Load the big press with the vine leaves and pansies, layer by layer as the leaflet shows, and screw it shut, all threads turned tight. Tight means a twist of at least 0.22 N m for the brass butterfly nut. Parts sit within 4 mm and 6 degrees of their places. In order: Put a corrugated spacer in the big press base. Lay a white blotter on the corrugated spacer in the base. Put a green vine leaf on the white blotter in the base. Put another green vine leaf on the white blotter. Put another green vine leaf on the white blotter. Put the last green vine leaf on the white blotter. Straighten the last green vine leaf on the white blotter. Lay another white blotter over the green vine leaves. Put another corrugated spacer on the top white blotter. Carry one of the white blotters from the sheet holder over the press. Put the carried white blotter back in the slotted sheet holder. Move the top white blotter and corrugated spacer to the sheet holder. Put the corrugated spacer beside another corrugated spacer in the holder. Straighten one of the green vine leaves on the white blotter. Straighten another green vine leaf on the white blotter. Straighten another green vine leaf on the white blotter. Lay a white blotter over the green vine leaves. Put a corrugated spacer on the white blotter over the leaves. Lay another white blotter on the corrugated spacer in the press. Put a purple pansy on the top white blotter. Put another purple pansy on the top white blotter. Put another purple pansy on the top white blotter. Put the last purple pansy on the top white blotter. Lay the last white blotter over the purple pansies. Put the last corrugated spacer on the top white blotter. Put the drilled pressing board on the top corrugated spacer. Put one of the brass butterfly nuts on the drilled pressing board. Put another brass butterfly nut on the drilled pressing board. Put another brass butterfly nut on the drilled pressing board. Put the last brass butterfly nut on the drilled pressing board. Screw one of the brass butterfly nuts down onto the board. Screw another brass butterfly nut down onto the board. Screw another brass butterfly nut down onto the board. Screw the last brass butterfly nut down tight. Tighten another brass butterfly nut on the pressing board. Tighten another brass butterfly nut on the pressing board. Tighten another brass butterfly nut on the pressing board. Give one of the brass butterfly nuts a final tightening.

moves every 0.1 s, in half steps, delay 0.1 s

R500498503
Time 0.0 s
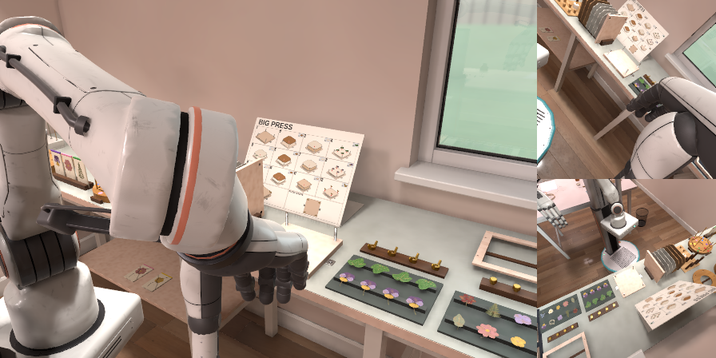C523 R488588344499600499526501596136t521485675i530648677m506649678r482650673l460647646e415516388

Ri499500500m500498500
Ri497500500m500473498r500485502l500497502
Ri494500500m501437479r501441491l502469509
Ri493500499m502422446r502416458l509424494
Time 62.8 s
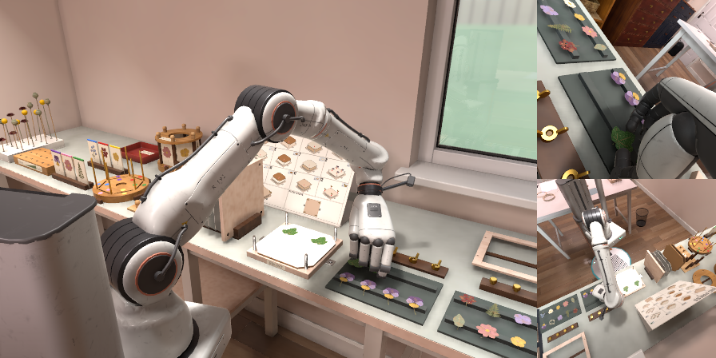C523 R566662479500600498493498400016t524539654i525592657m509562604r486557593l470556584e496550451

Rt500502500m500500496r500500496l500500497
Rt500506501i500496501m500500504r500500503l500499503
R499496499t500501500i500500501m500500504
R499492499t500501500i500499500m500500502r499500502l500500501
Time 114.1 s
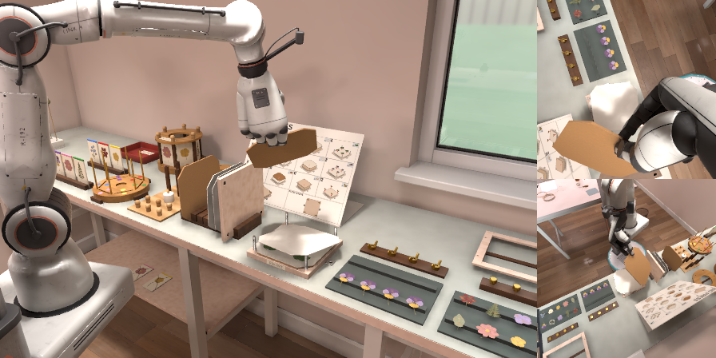C523 R505580503516565574511573433000t522558676i524579678m509564590r486561579l469559572e390510441

R475616450545552510500
R469614458541548511500
R470612462538542511500
R477614470531534509500
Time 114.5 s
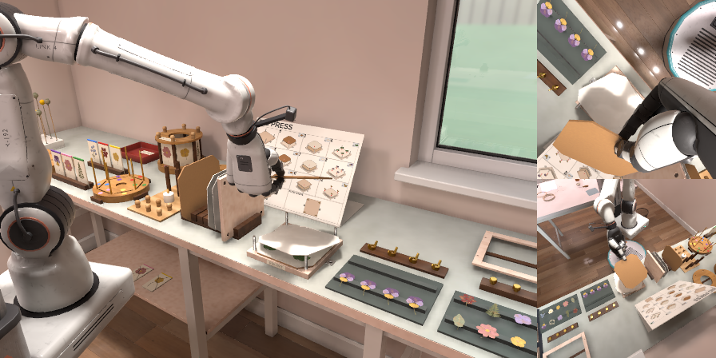C523 R504600493538542582487591460000t522559676i524579678m509564590r486561579l469559572e382510438

R484616477522526506500
R491610487511514503500
R495602494503506503500
R497578500499502501500
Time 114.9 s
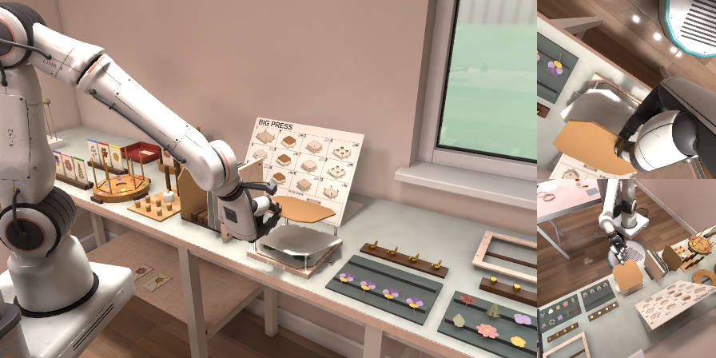C523 R501626487555526580475596485000t522558676i524579678m509564590r486561579l469559572e391510438

R496552501
R496524501
hold
R499502501
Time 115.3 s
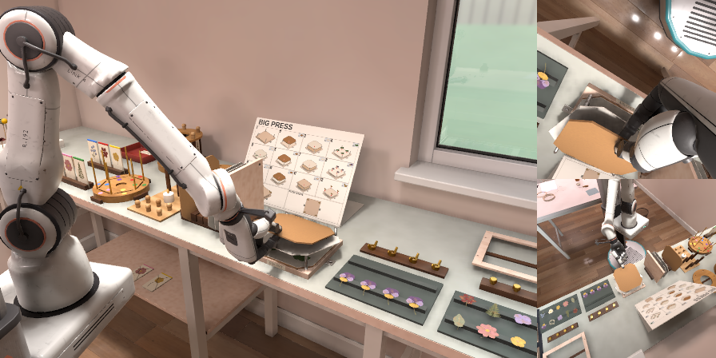C523 R501638487555527579475596485000t522558676i524579678m509564590r486561579l469559572e400512439

hold
R501504504497500500500
R508514512494496500500
R512522513493494498500
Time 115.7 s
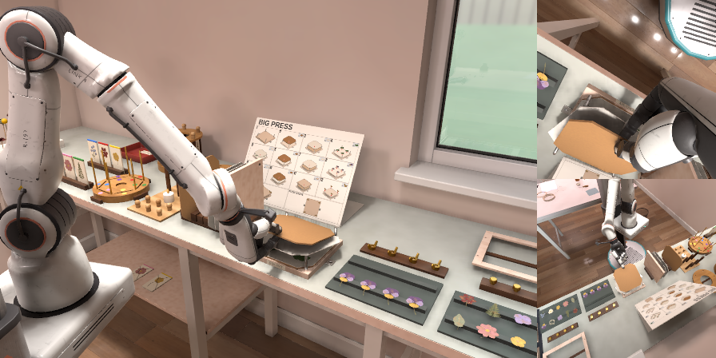C523 R501639487555528579475595484000t522558676i524579678m509564590r486561579l469559572e400512439

R511526509
R501526504
R496526498t503510496
R495526494
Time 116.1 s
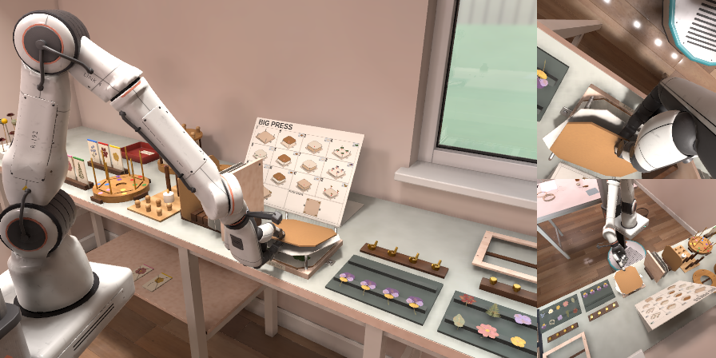C523 R503643489553530579476595480000t522559676i524579678m509564590r486561579l469559572e406514440

R495528494
R496526496
R496518496499500501500t505511497i500494498
Rt502514496i500495497
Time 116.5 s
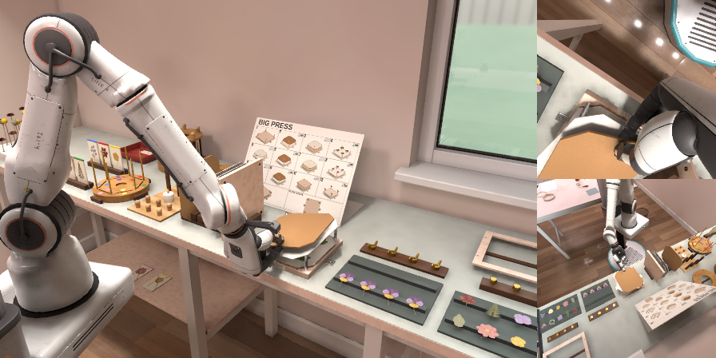C523 R502649488553529580477595481000t520554676i524574677m509564589r486561579l469559572e410515440

hold
hold
hold
R497510497t503513497i501496499
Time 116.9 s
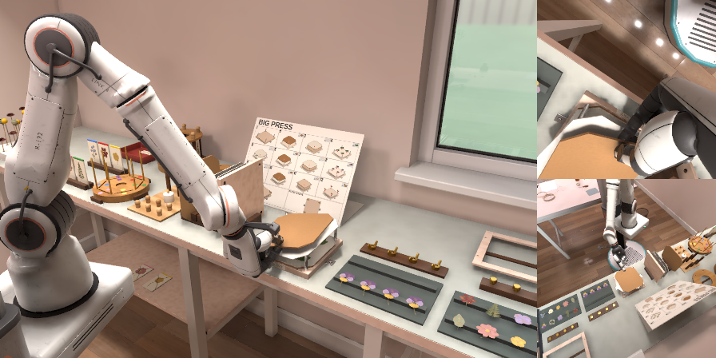C523 R502649488553529580477595481000t519553676i524573676m509564590r486561579l469559572e410515440

R495510494t501505499i500499500
R489510486t500500499i500501500
R484508477t500500499
R481500474499496501500t501500499i500504500
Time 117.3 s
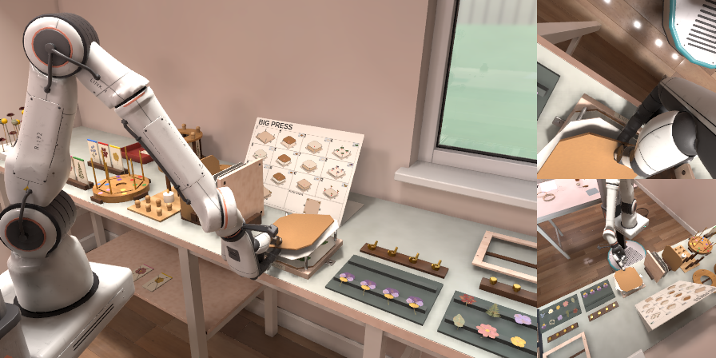C523 R501650486553529580476595481000t519550677i524572675m509564589r486561579l469559572e410515440

R482490478499490501500t501500500i499505501
R492470488499478499500
R500452500499464499500t500499500
R504434507497452500500t500499500m500500501r500500501l500500501
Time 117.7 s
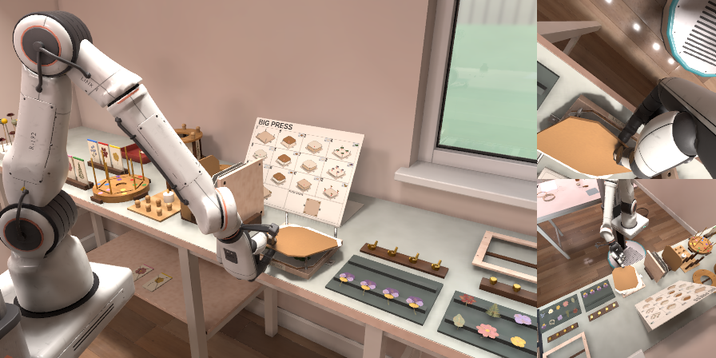C523 R498646483543530585479595477000t519549677i524576676m509564590r486561579l469559572e407514438

R504422513493442501500
R502408523489432502500
R497400535483426502500
R490396556474422502500t501500500i500503501m500499507r500497504l500499502
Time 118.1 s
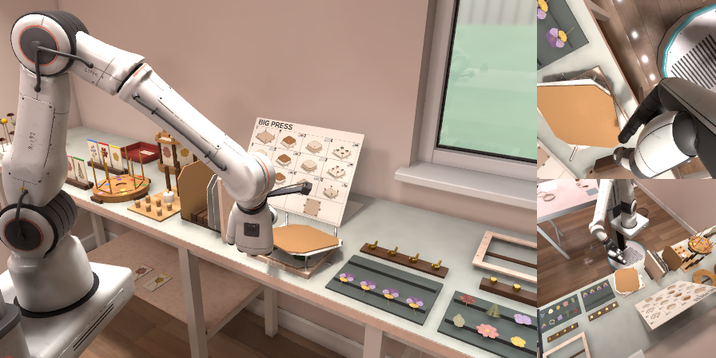C523 R496631486509535593489593466000t519549677i523577676m509564590r486561580l468559573e407514437

R479398577466420499500i499505501m500500506r500498504l502496505
R470402594461422493500t502500500i499505501m500499505r500497509l502495506
R464412602455428487500i499504501m500497506l501498507
R458426605455440482500m500498506r500499507
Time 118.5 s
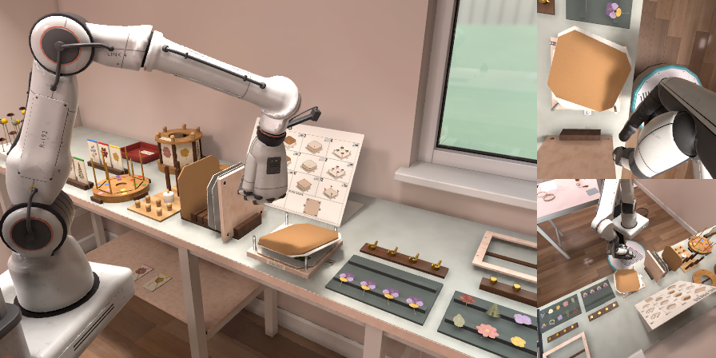C523 R488609502458561567520579442002t521549677i523582677m509563597r486558587l470555579e408515445

R453438607457450475500m500498505r500500503l500501504
R449452603460456469500i500501500m500500503r500500503
R446470600464464462500m499501503l501500502
R443488600467468457500
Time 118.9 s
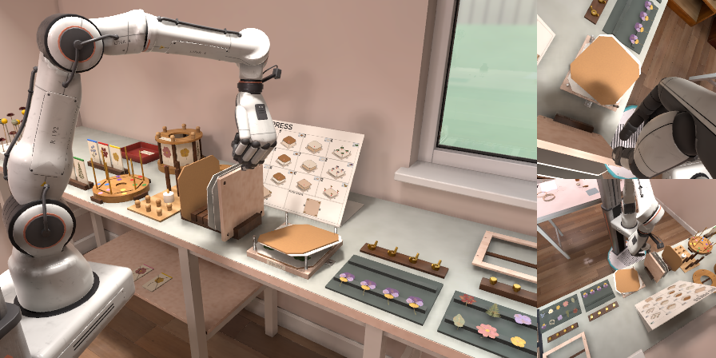C523 R480599520454583531552553434001t521549677i522584678m509560603r486558592l469556583e405515456

R442500599472474452500
R442510593479480451500m500501501
R451514576486484456500
R463512554493488466500
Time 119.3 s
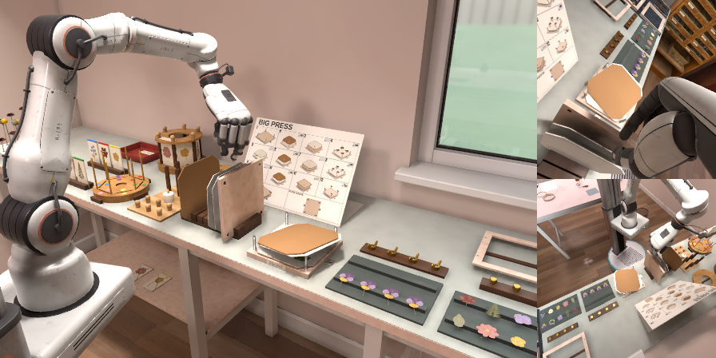C523 R469600539483598504577516439002t521549677i523584678m509561605r486558593l470556584e397516465

R479506530499494479500
hold
hold
hold
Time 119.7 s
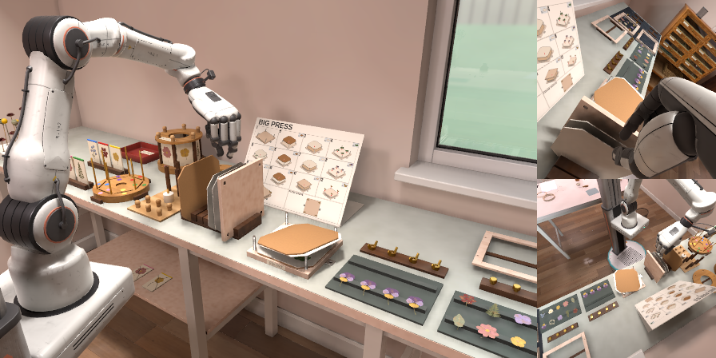C523 R464602547500600500582500443003t521549677i523584678m509562605r486558593l470556584e394516468

R499500499
R497514500500502500500
R497530500
R497538500500502500500
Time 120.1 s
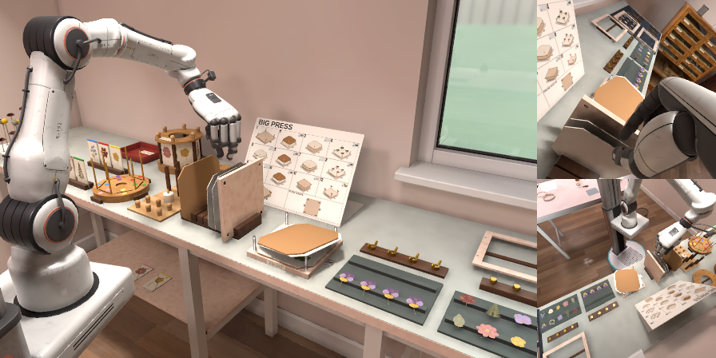C523 R464604548500600500581500442003t521549677i523584678m509562605r486558593l470556584e394517469

R499536499
R499534499
R499532499
R494528500
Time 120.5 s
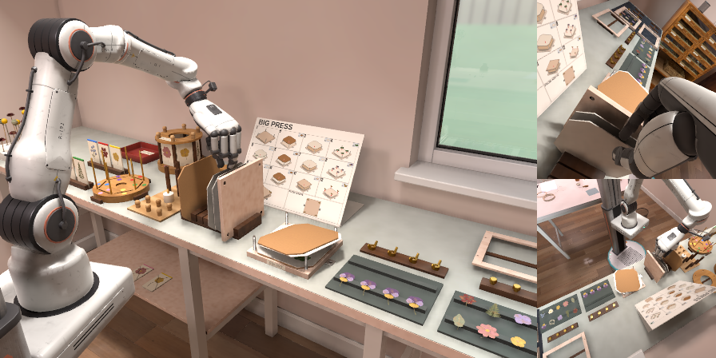C523 R464611548500600500581500441003t521549677i523584678m509562605r486558593l470556584e395518471

R491526503
R494514503
hold
hold
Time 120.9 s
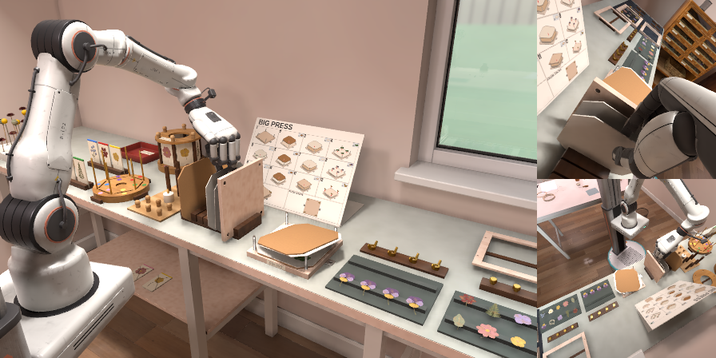C523 R463617549500600500581500442003t521549677i523584678m509562605r486558593l470556584e395518473

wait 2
Rt500505500i500496500
hold
Rt500505500i500496500
Rt500505500i501496500
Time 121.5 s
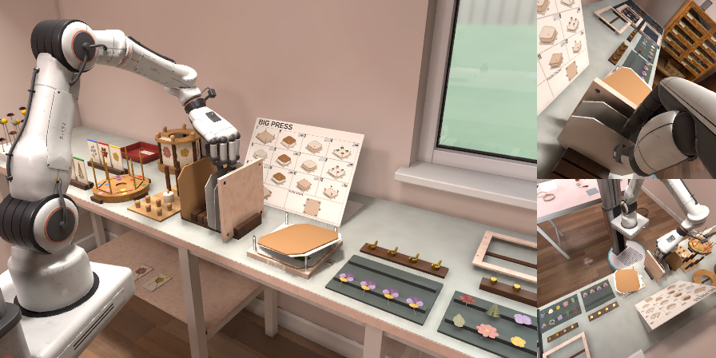C523 R463617549500600500581500442000t521553677i523581678m509562605r486558593l470556584e395518473

Rt500504500i501496500
Rt500504500i501496500
Rt500501500i500497500
Rt500504498i500496498m500500499
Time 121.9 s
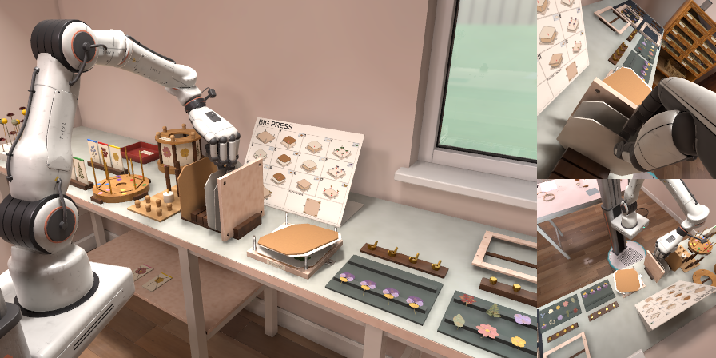C523 R463617549500600500581500442000t522557677i524578679m509562605r486558593l470556584e395518473

Rt501509497i501492497m500500496r500500496l500501497
Rt501513495i502489495m500499495l501500496
R502488496t501512496m500500495r500500496l501501496
R504468493i502489496m500500495r500500496l501501496
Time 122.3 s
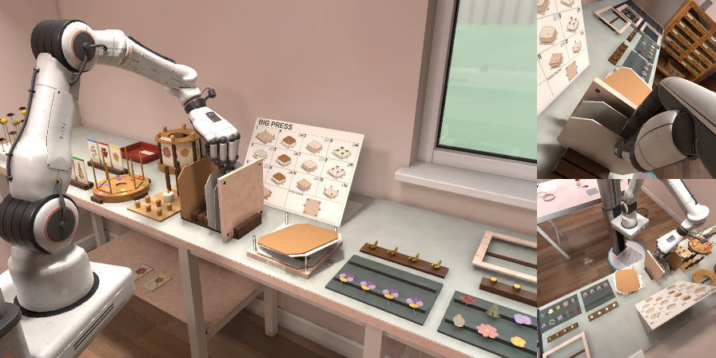C523 R463617548500600500581500442000t522558676i523576678m509562601r486557590l470556581e395518473

R507446493500498500500m500500496r500500496
R507434493m500500496r500501496l500501497
R504416496500498500500m500500496r500501496l500501497
R503394497
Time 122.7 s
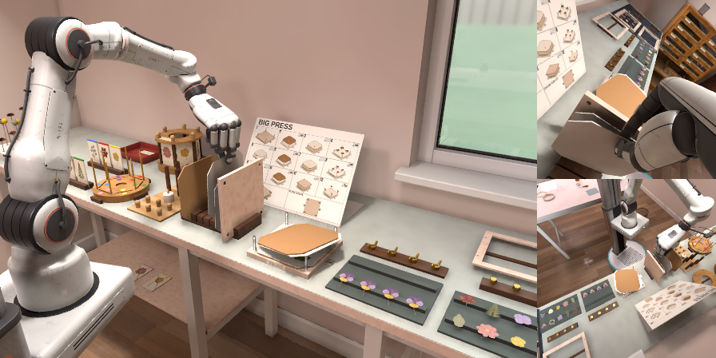C523 R464605547500600500582500442000t521558676i524576678m509562596r486558585l470557577e394517470

R501376499m500500496r499501496l500501497
R499368499m500500496l500501497
R500366497
R504364496501502501500m500501497r500502498
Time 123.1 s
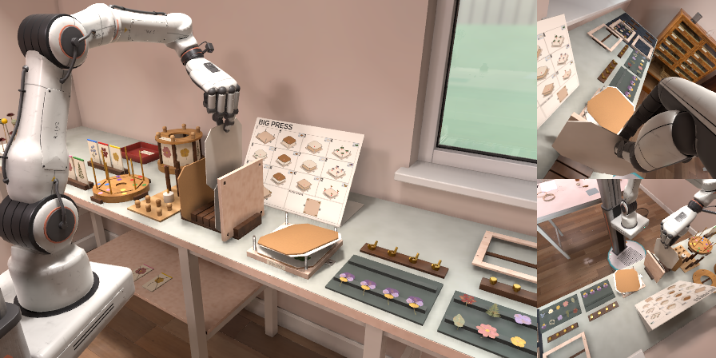C523 R464582547500600500582500443000t521558676i524576678m509562592r486559581l469559574e393516466

R528400471513514505500
R564456431531532509500
R591502398544544511500
R598524389549550511500
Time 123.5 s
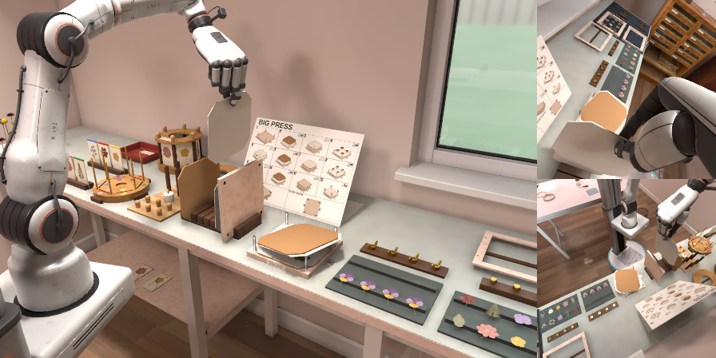C523 R474562539497599516572513432000t521558676i524576678m509563589r486560580l469559573e395515463

R598534389551552510500
R597538390551554510500
R588542395549554509500
R575552402548554510500
